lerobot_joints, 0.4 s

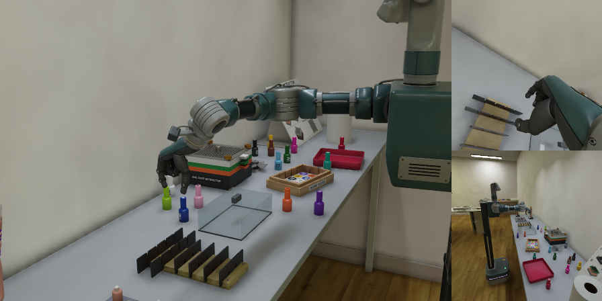R joints 88 0 -86 76 47 -94 90, 615 139 1099, 4 -1 -100, 96 -29 4, 31, tips 15 14 124, 16 78 125, 6 43 74, -10 40 66, -21 39 59. Torso joints 786. Base. Camera 108 1100 1488, 34 -90 -27, -94 -35 -2
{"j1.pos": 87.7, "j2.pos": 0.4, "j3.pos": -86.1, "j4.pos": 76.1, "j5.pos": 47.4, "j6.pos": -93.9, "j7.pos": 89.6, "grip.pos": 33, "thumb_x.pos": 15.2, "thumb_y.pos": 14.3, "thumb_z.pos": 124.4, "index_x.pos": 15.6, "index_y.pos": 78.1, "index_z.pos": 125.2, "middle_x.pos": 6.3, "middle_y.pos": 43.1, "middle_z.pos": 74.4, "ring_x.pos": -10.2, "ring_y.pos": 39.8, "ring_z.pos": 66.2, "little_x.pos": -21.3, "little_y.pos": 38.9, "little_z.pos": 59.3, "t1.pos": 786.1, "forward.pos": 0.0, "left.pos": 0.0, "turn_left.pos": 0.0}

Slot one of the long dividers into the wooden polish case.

{"j1.pos": 80.3, "j2.pos": -0.1, "j3.pos": -93.5, "j4.pos": 74.7, "j5.pos": 40.2, "j6.pos": -87.1, "j7.pos": 95.5, "grip.pos": 15, "thumb_x.pos": 15.2, "thumb_y.pos": 25.1, "thumb_z.pos": 124.4, "index_x.pos": 15.2, "index_y.pos": 67.8, "index_z.pos": 125.2, "middle_x.pos": 6.4, "middle_y.pos": 43.1, "middle_z.pos": 74.3, "ring_x.pos": -10.3, "ring_y.pos": 39.9, "ring_z.pos": 66.2, "little_x.pos": -21.0, "little_y.pos": 38.8, "little_z.pos": 59.0, "t1.pos": 786.4, "forward.pos": -0.1, "left.pos": -0.1, "turn_left.pos": 0.0}
